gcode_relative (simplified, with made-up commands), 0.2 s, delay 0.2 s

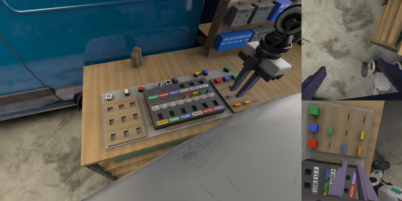R 277 -482 112, 0 1 -100, -98 21 0, 22. L 349 400 276, 0 0 -100, 20 -98 0, 128. Base. Head -28 53. Camera 135 -34 505, 53 -28 -80, -47 -88 0

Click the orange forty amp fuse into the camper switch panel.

T1 G91 G1 X-4.7 Y-5.4 Z-20.0
